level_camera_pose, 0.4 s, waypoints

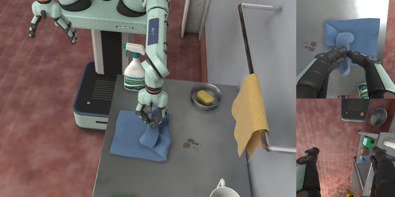R -366 885 1078, 0 100 0, 100 0 -8, 152, tips 0 -92 177, 15 90 178, -15 90 178. L 66 1038 757, 1 100 -6, -99 2 14, 1, tips 0 15 177, 15 -5 178, -15 -12 178. Camera 2033, 4 77 64, 100 -5 0
R409721519500600500600500492152t500500500i500500500m500500500 L517760439501600494401502514001t500500500i500500500m500500500

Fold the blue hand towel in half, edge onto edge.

L512764440501600494401502514000t500488496i500508497m500507498
